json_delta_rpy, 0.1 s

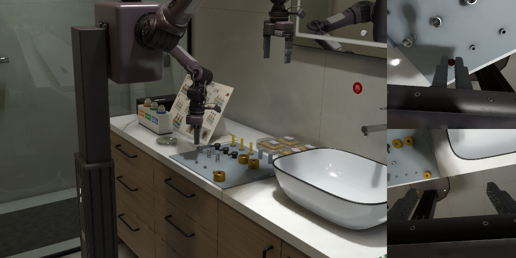R 460 -320 498, 0 0 -100, 0 -100 0, 110. L 359 87 90, 0 0 -100, -51 -86 0, 10. Base. Camera -519 -1685 746, 42 86 -29, 90 -44 0

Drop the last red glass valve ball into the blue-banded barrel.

{"left": {"position": {"x": 1.5, "y": 23.6, "z": 3.9}, "grip": 0.07}}
